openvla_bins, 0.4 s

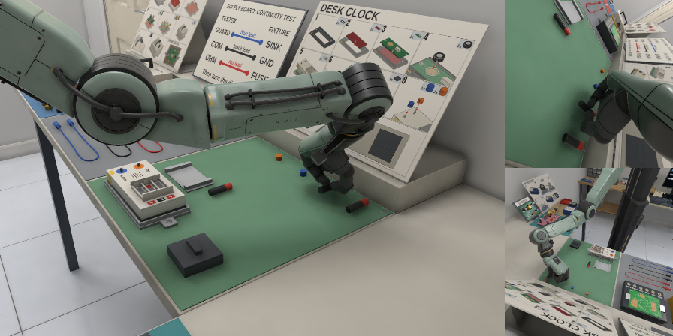R 157 37 858, 33 77 55, -53 -33 78, 1, tips 22 40 128, 24 68 131, 8 53 79, -13 49 71. Base. Camera 439, 0 -89 -45

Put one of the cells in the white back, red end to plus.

105 107 113 130 154 142 0 128 128 128 128 128 128 128 129 126 128 128 126 128 128 128
